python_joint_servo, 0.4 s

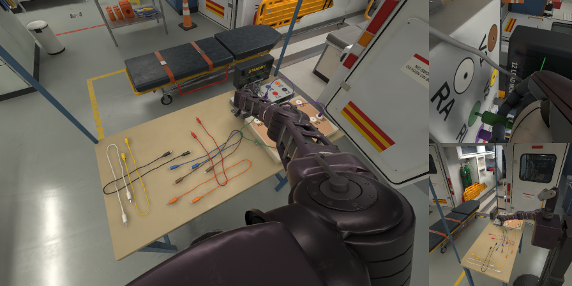R joints 49 39 -63 41 -4 -51 32, 580 -519 911, -14 -81 -57, 98 -18 0, 2, tips 13 29 89, 15 48 92, 6 38 53, -9 36 47, -18 35 43. Torso joints 787. Base. Head -28 57. Camera 113 -36 1494, 48 -25 -84, -47 -88 0
arm.servo_j([0.857, 0.672, -1.097, 0.712, -0.070, -0.885, 0.565])
arm.gripper.move(0.002)
arm.move_thumb(0.013, 0.029, 0.089)
arm.move_index(0.015, 0.048, 0.092)
arm.move_middle(0.006, 0.038, 0.053)
arm.move_ring(-0.009, 0.036, 0.047)
arm.move_little(-0.018, 0.035, 0.043)
torso.move(0.787)
base.move(0.000, 0.000, 0.000)
head.move(-0.489, 0.996)

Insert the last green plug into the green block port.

arm.servo_j([0.843, 0.675, -1.103, 0.731, -0.110, -0.900, 0.610])
arm.gripper.move(0.000)
arm.move_thumb(0.016, 0.042, 0.082)
arm.move_index(0.018, 0.034, 0.083)
arm.move_ring(-0.009, 0.036, 0.046)
head.move(-0.487, 0.996)
